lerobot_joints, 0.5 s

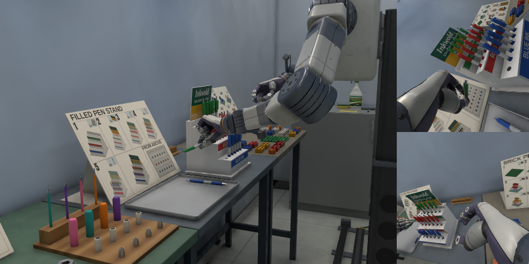R joints 15 97 -56 129 -119 -6 -103, 390 -249 1072, 5 82 -57, 99 -11 -8, 30, tips 15 24 124, 24 69 126, 7 69 125, -10 40 66, -22 39 60. L joints -2 58 -43 120 -45 -23 62, 467 196 959, 68 -2 -73, -54 67 -51, 0, tips 15 -36 124, 16 -58 126, 7 -43 70, -10 -41 62, -21 -40 56. Torso joints 844. Base. Camera -65 1373 1221, 41 -89 -17, -91 -42 -1
{"right_j1.pos": 14.7, "right_j2.pos": 97.1, "right_j3.pos": -56.3, "right_j4.pos": 129.1, "right_j5.pos": -119.3, "right_j6.pos": -5.9, "right_j7.pos": -103.2, "right_grip.pos": 32, "right_thumb_x.pos": 15.1, "right_thumb_y.pos": 24.0, "right_thumb_z.pos": 123.9, "right_index_x.pos": 23.6, "right_index_y.pos": 69.3, "right_index_z.pos": 125.5, "right_middle_x.pos": 6.6, "right_middle_y.pos": 69.3, "right_middle_z.pos": 125.1, "right_ring_x.pos": -10.1, "right_ring_y.pos": 40.2, "right_ring_z.pos": 66.2, "right_little_x.pos": -21.6, "right_little_y.pos": 38.7, "right_little_z.pos": 59.9, "left_j1.pos": -2.0, "left_j2.pos": 57.7, "left_j3.pos": -42.7, "left_j4.pos": 120.0, "left_j5.pos": -45.3, "left_j6.pos": -23.1, "left_j7.pos": 62.0, "left_grip.pos": 0, "left_thumb_x.pos": 15.2, "left_thumb_y.pos": -35.6, "left_thumb_z.pos": 124.4, "left_index_x.pos": 15.8, "left_index_y.pos": -58.0, "left_index_z.pos": 125.7, "left_middle_x.pos": 6.7, "left_middle_y.pos": -43.4, "left_middle_z.pos": 69.8, "left_ring_x.pos": -10.3, "left_ring_y.pos": -40.6, "left_ring_z.pos": 62.2, "left_little_x.pos": -21.4, "left_little_y.pos": -40.1, "left_little_z.pos": 56.2, "t1.pos": 844.1, "forward.pos": 0.0, "left.pos": 0.0, "turn_left.pos": 0.0}

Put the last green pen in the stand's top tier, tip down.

{"right_j1.pos": 14.7, "right_j2.pos": 97.1, "right_j3.pos": -56.3, "right_j4.pos": 129.0, "right_j5.pos": -119.3, "right_j6.pos": -6.0, "right_j7.pos": -103.2, "right_grip.pos": 32, "right_thumb_x.pos": 15.1, "right_thumb_y.pos": 23.2, "right_thumb_z.pos": 124.8, "right_index_x.pos": 23.6, "right_index_y.pos": 69.3, "right_index_z.pos": 125.5, "right_middle_x.pos": 6.6, "right_middle_y.pos": 69.3, "right_middle_z.pos": 125.0, "right_ring_x.pos": -10.2, "right_ring_y.pos": 40.3, "right_ring_z.pos": 65.9, "right_little_x.pos": -21.4, "right_little_y.pos": 38.6, "right_little_z.pos": 59.9, "left_j1.pos": 6.1, "left_j2.pos": 43.7, "left_j3.pos": -39.7, "left_j4.pos": 132.0, "left_j5.pos": -17.6, "left_j6.pos": -58.5, "left_j7.pos": 65.7, "left_grip.pos": 0, "left_thumb_x.pos": 15.7, "left_thumb_y.pos": -38.0, "left_thumb_z.pos": 123.9, "left_index_x.pos": 16.1, "left_index_y.pos": -55.0, "left_index_z.pos": 124.6, "left_middle_x.pos": 6.6, "left_middle_y.pos": -43.3, "left_middle_z.pos": 69.3, "left_ring_x.pos": -10.5, "left_ring_y.pos": -40.6, "left_ring_z.pos": 62.2, "left_little_x.pos": -21.5, "left_little_y.pos": -40.0, "left_little_z.pos": 56.4, "t1.pos": 844.4, "forward.pos": 0.0, "left.pos": -0.1, "turn_left.pos": 0.0}
